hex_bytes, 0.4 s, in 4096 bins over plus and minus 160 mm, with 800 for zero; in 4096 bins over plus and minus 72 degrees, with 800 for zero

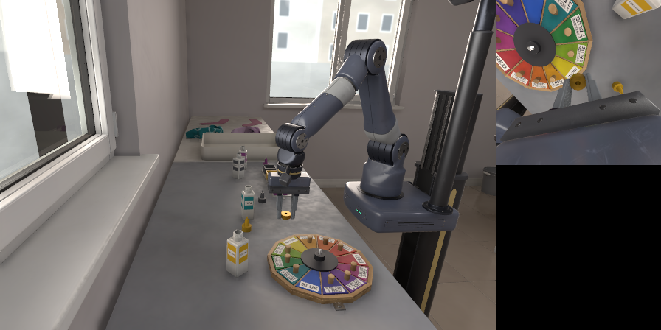R 121 411 790, -1 100 0, -100 -1 -4, 28. Base. Camera 531, 1 32 95, 100 -3 0

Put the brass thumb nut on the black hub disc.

B834658BA8058024D0FFF800800800
